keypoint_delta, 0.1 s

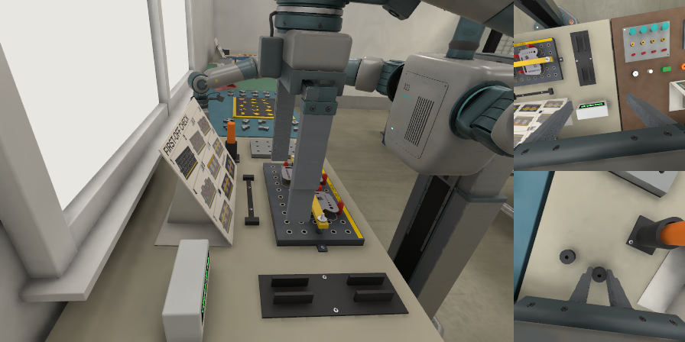R -204 477 1046, 0 100 0, 33 0 -95, 33. L 49 172 296, 0 100 0, 7 0 -100, 128. Base. Camera 485, 3 49 87, 100 -6 0

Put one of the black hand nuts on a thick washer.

R500448501510500468489500530 L501500500499500500499500500 B500500500
